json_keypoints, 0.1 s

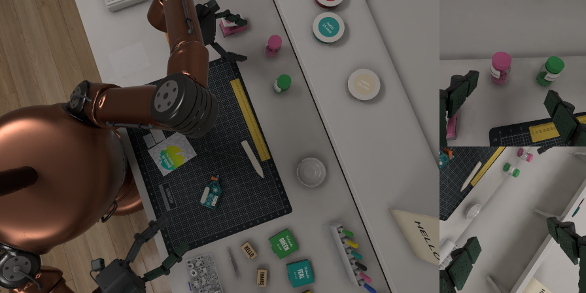R 493 28 332, 36 87 -35, -57 50 66, 103. L 414 615 163, 72 34 -61, 41 -91 -3, 103. Camera 536 203 1067, -5 9 -100, 91 42 0
{"right": {"points": [450.0, -76.2, 373.2, 527.9, -2.5, 291.4, 457.8, 58.4, 372.1]}, "left": {"points": [328.3, 573.5, 235.7, 439.5, 558.6, 161.1, 389.2, 670.5, 164.6]}}

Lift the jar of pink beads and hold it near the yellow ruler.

{"right": {"points": [460.9, -51.8, 370.4, 527.8, 18.2, 277.4, 476.0, 81.5, 365.4]}, "left": {"points": [363.3, 591.5, 181.3, 477.3, 592.6, 112.3, 419.0, 692.3, 114.4]}}
